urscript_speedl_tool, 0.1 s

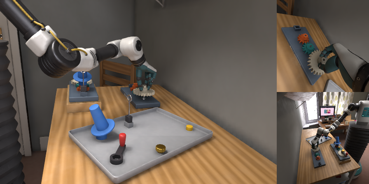R 38 273 969, 3 100 0, 66 -1 75, 22, tips 15 29 124, 24 65 125, 6 66 126, -10 42 56, -22 41 51. Base. Camera 354, 1 29 96, 100 -4 0

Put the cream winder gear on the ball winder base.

speedl(in_tool([0.002, 0.001, 0.083, 0.02, -0.08, 0.00]), a=5)
rq_move(237)
set_thumb([0.000, 0.000, 0.000])
set_index([0.000, 0.000, 0.000])
set_middle([0.000, 0.000, 0.000])
set_ring([0.000, 0.000, 0.000])
set_little([0.000, 0.000, 0.000])
set_base([0.000, 0.000, 0.00])
